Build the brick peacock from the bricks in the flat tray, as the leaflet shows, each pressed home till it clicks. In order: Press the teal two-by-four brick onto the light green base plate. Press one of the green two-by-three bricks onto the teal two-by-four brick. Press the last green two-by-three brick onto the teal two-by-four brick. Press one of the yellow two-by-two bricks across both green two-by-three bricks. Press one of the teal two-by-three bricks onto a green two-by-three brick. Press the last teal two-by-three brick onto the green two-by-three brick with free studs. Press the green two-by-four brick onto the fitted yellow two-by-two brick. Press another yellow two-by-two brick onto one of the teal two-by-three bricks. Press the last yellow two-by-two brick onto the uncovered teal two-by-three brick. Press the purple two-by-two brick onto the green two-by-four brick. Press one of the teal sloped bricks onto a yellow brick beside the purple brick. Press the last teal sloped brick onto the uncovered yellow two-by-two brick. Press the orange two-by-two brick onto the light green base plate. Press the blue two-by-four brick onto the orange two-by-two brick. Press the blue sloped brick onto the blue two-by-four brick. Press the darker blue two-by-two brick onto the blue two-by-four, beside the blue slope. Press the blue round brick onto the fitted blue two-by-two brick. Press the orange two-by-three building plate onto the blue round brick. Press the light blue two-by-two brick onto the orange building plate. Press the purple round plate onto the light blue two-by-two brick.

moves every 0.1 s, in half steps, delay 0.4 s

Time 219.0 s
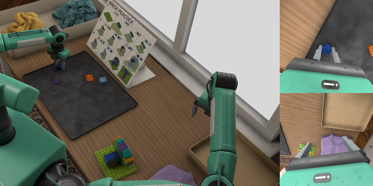C546 R591737443500600501582501442110e577708354 L425802573500600499588499452030e348738521

L550472406500512500500e513484506
L552478402500512500500
L552480402500512500500
L552482402499512498500
L552482402499510498500
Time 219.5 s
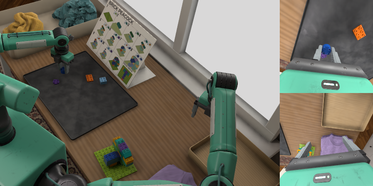C546 R591737443500600501582501442110e577708354 L435793555500600500585500447030e347736521

L554484401497510499500
L552486402498512501500e557492512
L552488402500512500500
L551488400499512498500
L551490400499512498500
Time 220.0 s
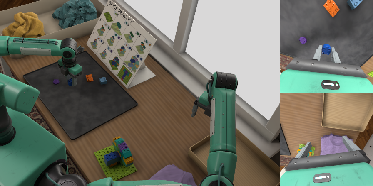C546 R591737443500600501582501442110e577708355 L449787529501600500579500438030e353735523

L551492400500510500500
L551492400500510500500
L552492402499512498500e589492496
L552492402499512498500
L551494400500512500500
